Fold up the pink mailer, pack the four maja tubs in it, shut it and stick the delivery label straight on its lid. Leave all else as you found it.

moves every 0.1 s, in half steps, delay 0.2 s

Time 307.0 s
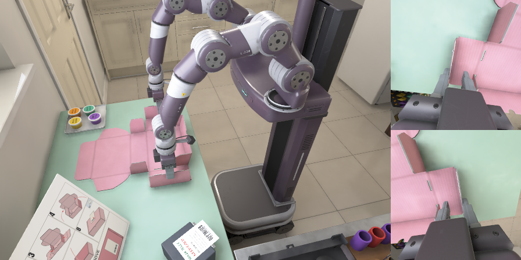C542 R448695497500600500481500598031e474572504 L466695407501600500481500598030e503578416

R499558508 L503556492
R496542518 L504542482
R497516522500498500483 L505516479499500502484
R500502519 L506500481
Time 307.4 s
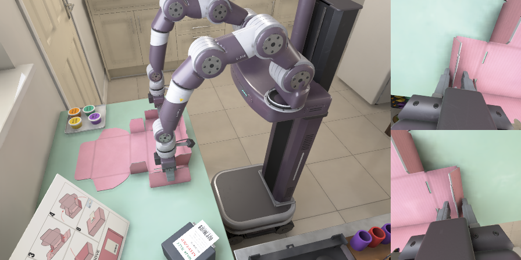C542 R447703498500600500481500598031e472580505 L467703406501600500481500598030e500586415

R501498515 L507496486
hold
hold
hold
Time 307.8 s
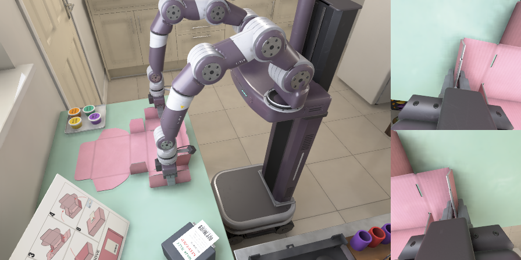C542 R447704502500600500480500598014e471580507 L467704402500600500481500598014e501586413

R500498500499500502486 L500500500500500500486
hold
R502500501500500500500 L502498501
hold
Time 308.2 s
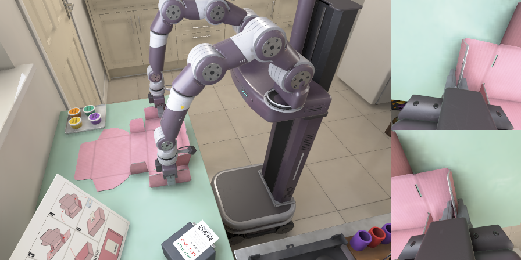C542 R447704502500600500481500598007e471580507 L467704402500600500481500598006e501586412

hold
R503498499
hold
hold
R504498495 L500498506
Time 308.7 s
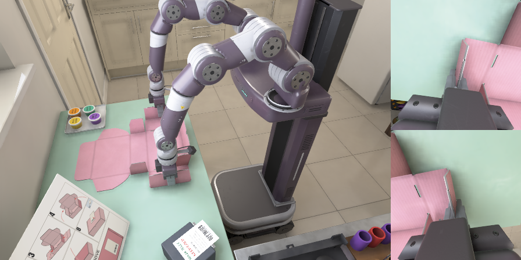C542 R447704502500600500481500598006e471580507 L467704402500600500480500598006e501586412

R505498491 L501498511
R505490491 L501490511
R505482491 L501482511
R504476489 L500478513
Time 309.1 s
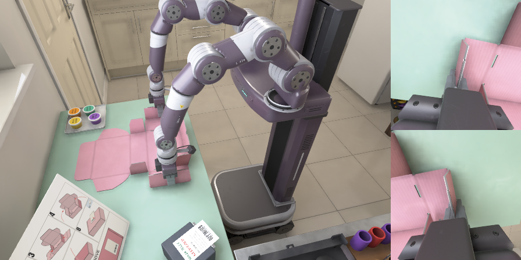C542 R447703502499600501481499598007e471579506 L467702402500600498480502598006e501585413

R504476489 L500476513
R505472487 L499472515
R505468485 L499468516
R506464481 L499466521
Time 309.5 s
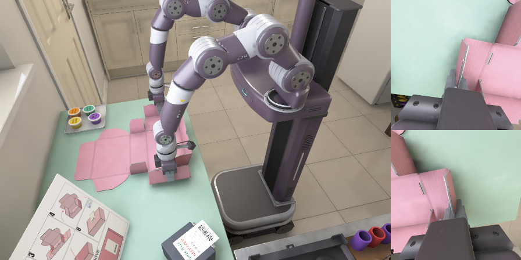C542 R447698501499600501481499598007e473575506 L467698403500600498480502598006e502580414

R508462475 L498462525
R511460468 L497460533
R514460460 L496460541
R517466455 L498466548
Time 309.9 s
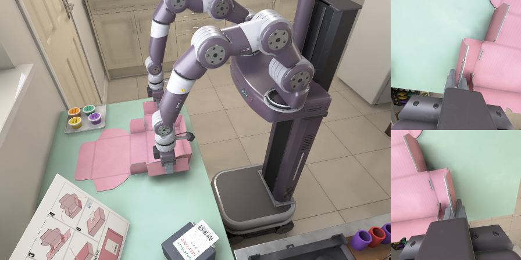C542 R448690496500600500481500598006e477568504 L466690408500600499480501598006e504574418

R519474456 L498474550
R514486471 L502486532
R510496495 L507496511
R505508523 L513508481
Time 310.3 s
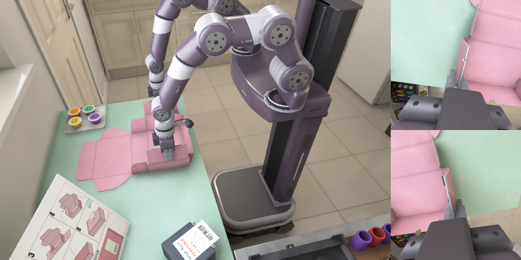C542 R451685487500600500481500598006e481564498 L466685417500600499480501598006e505570423

R501520547 L517520457
R499532552 L519532450
R499536546500500500519 L517536455500500500519
R501524528 L513524475
